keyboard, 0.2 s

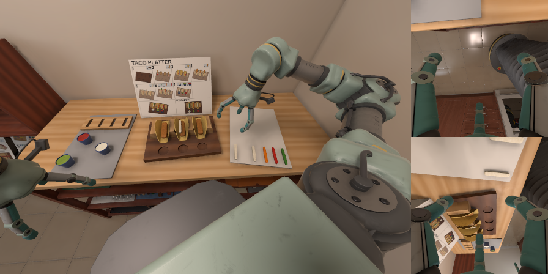R 117 382 413, -26 97 1, -50 -13 -86, 106, tips 0 -61 147, 53 30 146, -53 30 147. L -400 385 110, 0 100 0, 88 0 48, 142, tips 0 82 147, 71 -41 147, -71 -41 147. Base. Head -29 50. Camera 554, 0 77 64, 100 0 0

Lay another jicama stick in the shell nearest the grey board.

R> d33 f21 s25 e2
